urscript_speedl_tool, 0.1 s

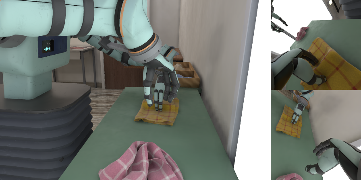R 52 154 439, -1 100 0, 80 1 60, 39, tips 13 14 105, 18 65 105, 4 65 105. L 86 284 726, 0 100 0, 21 0 98, 41, tips 13 -13 104, 17 -66 105, 3 -67 105. Base. Camera 297, 0 29 96, 100 1 0

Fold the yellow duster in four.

speedl(in_tool([0.000, 0.000, 0.000, 0.00, 0.00, 0.00]), a=5) # right
rq_move(133) # right
set_thumb([0.000, 0.000, 0.000]) # right
set_index([0.000, 0.000, 0.000]) # right
set_middle([0.000, 0.000, 0.000]) # right
speedl(in_tool([0.000, -0.006, 0.005, 0.00, 0.00, 0.00]), a=5) # left
rq_move(213) # left
set_thumb([0.000, -0.037, -0.010]) # left
set_index([0.000, 0.029, -0.006]) # left
set_middle([0.000, 0.023, -0.001]) # left
set_base([0.000, 0.000, 0.00])
